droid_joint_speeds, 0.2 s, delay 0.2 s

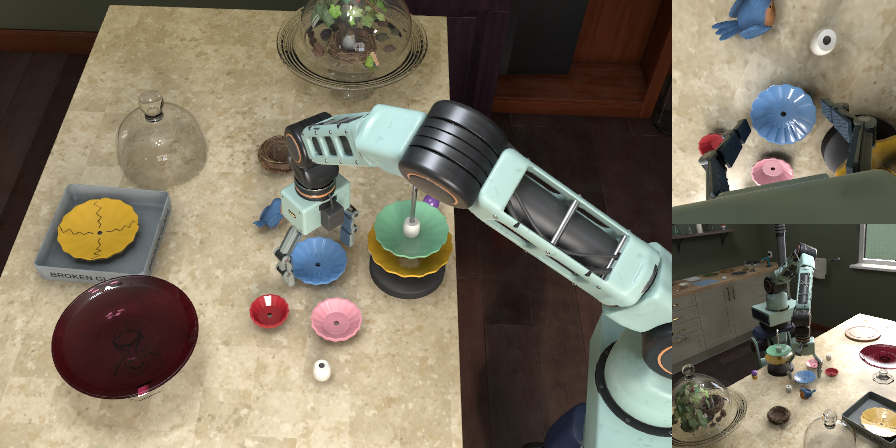R joints -1 53 -34 89 36 49 -10, 543 -209 24, 0 -1 -100, -59 -81 0, 117. Torso joints 441. Base. Camera 304 623 1143, 16 -62 -77, -97 -24 0

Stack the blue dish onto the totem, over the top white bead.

[0.00, 0.01, 0.00, -0.02, 0.00, 0.01, 0.01, 0.34, 0.000, 0.000, 0.000, 0.00]
